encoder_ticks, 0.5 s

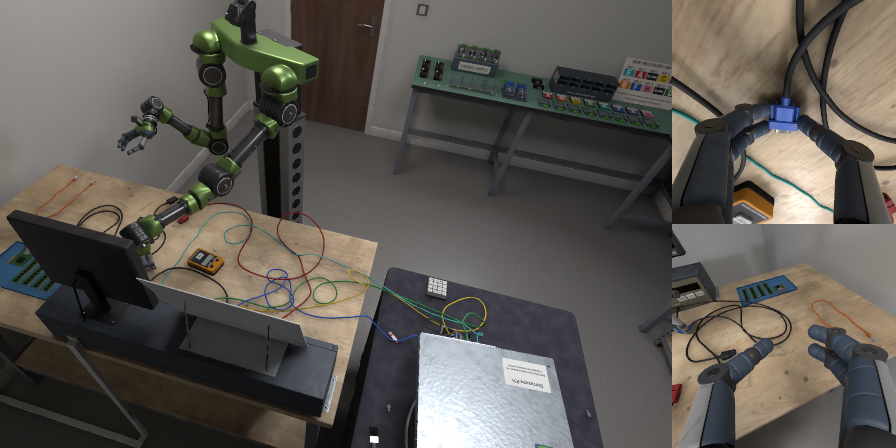R joints 28 -3 140 68 -96 66, 522 -262 1079, 90 10 -42, 11 -99 -1, 38, tips 0 -20 145, 12 34 147, -12 34 147. L joints 2 57 32 37 -105 70, 731 179 881, 0 0 -100, -39 -92 0, 26, tips 0 22 144, 12 -22 146, -12 -21 146. Torso joints 580. Base. Camera 1038 1279 2107, -57 -42 -70, -66 75 8
2372,2019,3646,2825,961,2795,38,0,-20,145,12,34,147,-12,34,147,2071,2695,2415,2471,855,2844,26,0,22,144,12,-22,146,-12,-21,146,580,0,0,2048

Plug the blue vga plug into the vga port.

2372,2018,3646,2825,961,2795,38,0,-20,145,12,34,147,-12,34,147,2036,2658,2691,2437,770,2854,12,0,-6,131,12,3,136,-12,4,136,580,0,0,2048
